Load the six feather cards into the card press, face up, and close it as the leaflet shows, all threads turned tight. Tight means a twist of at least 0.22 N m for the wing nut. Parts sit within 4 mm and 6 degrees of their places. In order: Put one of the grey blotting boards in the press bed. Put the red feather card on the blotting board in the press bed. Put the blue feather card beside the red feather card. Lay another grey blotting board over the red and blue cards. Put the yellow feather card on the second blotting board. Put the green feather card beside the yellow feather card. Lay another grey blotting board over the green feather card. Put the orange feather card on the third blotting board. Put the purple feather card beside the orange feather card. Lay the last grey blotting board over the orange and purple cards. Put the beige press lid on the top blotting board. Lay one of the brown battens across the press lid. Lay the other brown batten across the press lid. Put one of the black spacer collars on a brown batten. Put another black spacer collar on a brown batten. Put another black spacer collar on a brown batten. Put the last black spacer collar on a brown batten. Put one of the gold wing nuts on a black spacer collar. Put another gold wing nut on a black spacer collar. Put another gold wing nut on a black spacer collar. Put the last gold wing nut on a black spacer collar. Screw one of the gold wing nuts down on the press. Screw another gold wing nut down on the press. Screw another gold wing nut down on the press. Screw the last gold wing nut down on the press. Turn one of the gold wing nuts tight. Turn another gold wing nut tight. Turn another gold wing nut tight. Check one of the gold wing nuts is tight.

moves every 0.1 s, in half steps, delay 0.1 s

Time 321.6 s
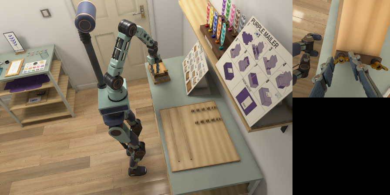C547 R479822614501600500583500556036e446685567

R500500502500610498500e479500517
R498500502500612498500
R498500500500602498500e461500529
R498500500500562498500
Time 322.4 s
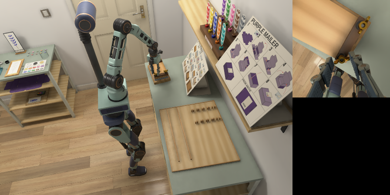C547 R479822614500600500586500449046e438685574

hold
hold
hold
R500500500500450500500
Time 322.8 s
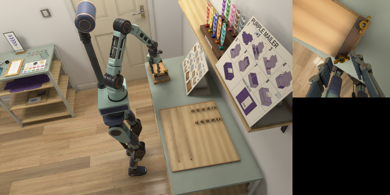C547 R479822614500600500586500449047e438685574

R500500500500400500500
R502500500500384500500
R502500502500384500500
R500500502500384500500
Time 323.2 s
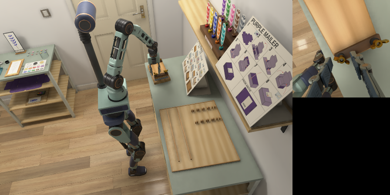C547 R479822614501600500598499518047e441685571

R500500500500384500500
R500500500500380500500
R500500500500382500500
R498500500498382500500
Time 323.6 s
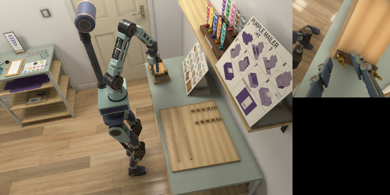C547 R479822614501600500548499588047e446685567

R498500500498382502500
R500500502500380502500
R500500500500380502500
R498500500500384500500
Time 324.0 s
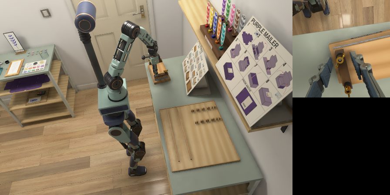C547 R479822615501600500461500592047e452686562

R500500500500384500500
R500500500500382500500e536512473
R500500500500384500500
R500500498498384502500
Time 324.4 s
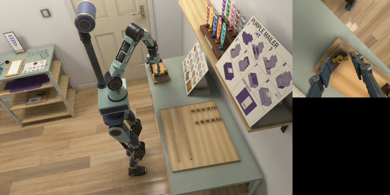C547 R479822614501600500404501527047e458688557

R498500498498382502500
R500500500500380500500
R500500498500384500500
R500500498500384500500
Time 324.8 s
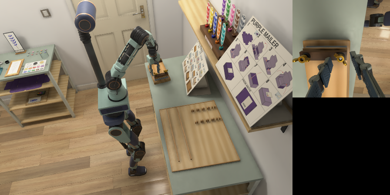C547 R479822614501600500419501442047e466691551

R500502500500384502500e541530470
R500502500500382502500
R502500500500380500500
R502500500500380500500
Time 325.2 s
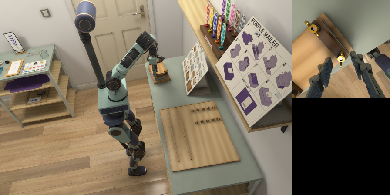C547 R479822614500600500494500400047e474697545

R500500500500382500500
R502500500500382500500e536540475
R500500500500392500500
R500502500500432500500
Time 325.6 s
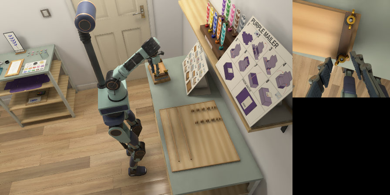C547 R479822614501600500574500432047e481705540

hold
R500500500500496500500
hold
hold
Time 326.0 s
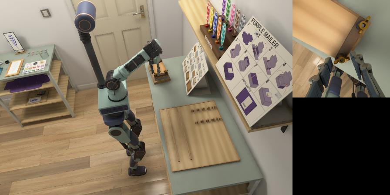C547 R479822614501600500586500449047e484708538

R500500500500502500480
hold
hold
hold
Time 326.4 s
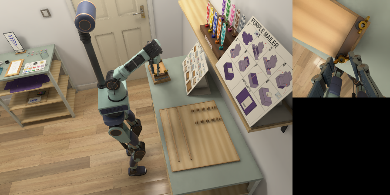C547 R479822614501600500586499448037e484707538

hold
hold
R498500500500506500500
R498500500500546500500
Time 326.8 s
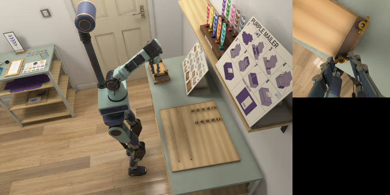C547 R479822614501600500585499448036e484707538

R498502500500590500500
R498502500500610500500e473470522
R496502499500612500500
R496502499500610500500
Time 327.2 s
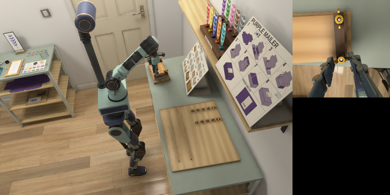C547 R479822614501600500536500407036e479702541

R496502501500612500500
R496502501500614500500
R496502501500614500500e468476526
R496502501500614500500
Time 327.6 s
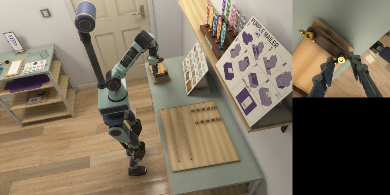C547 R479822614501600500454500411036e472696547

R495502503500612500500
R495502503500610500500
R495502503500610498500
R495502503500614498500
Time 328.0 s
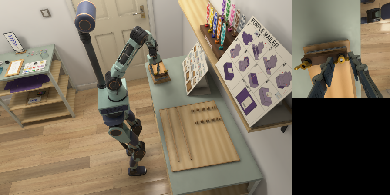C547 R479822614501600500403501476036e465691552

R495502505502612498500
R497502506502614498500e473490522
R497502506502610500500
R497502506502612500500
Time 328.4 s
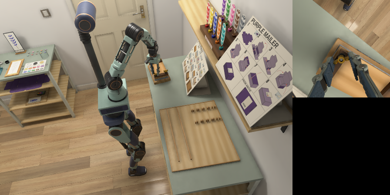C547 R479822614501600500417501556036e458688558

R497502504500612498500
R499502504500612498500
R499502504500610498500
R499502504500612498500
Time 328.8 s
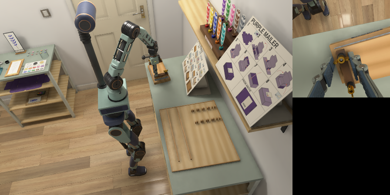C547 R479822614501600499487501599036e452686562

R499502504502612498500
R499502504502614498500
R500502502500612498500
R500502502500614498500
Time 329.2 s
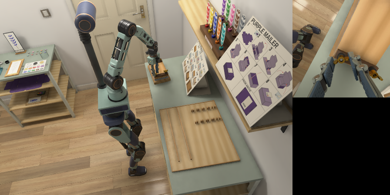C547 R479822614501600499566500575036e446685567

R500502502502612498500e482498516
R500502500502612498500
R500502500500614498500
R498502500500612498500
